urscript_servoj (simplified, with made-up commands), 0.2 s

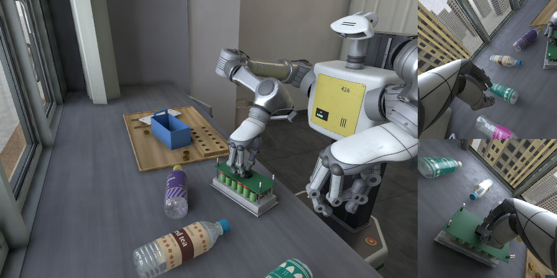R joints 101 26 -84 98 61 -75 91, 657 142 90, 3 2 -100, 98 17 3, 17, tips 16 33 134, 26 65 136, 7 66 135, -11 46 60. L joints 86 77 -59 71 106 -76 -14, 721 484 232, 0 0 -100, -87 50 0, 24, tips 15 -31 134, 26 -70 135, 7 -71 136, -11 -43 71. Torso joints 481. Base. Camera 1076 702 521, -43 -79 -43, -88 48 0
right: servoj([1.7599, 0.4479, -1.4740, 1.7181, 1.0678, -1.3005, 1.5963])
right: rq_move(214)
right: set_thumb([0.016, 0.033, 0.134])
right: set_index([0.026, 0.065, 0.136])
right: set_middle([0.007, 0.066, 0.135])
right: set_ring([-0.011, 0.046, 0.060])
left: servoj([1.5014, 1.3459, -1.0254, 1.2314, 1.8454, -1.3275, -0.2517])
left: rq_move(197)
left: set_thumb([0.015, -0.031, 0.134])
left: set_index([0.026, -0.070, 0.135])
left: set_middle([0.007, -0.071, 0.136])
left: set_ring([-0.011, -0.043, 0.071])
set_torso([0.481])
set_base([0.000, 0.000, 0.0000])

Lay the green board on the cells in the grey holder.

right: servoj([1.7599, 0.4481, -1.4738, 1.7170, 1.0689, -1.3000, 1.5953])
right: rq_move(250)
right: set_thumb([0.016, 0.042, 0.132])
right: set_index([0.026, 0.060, 0.134])
right: set_middle([0.007, 0.062, 0.134])
left: set_middle([0.007, -0.070, 0.136])
set_base([0.000, 0.000, -0.0001])
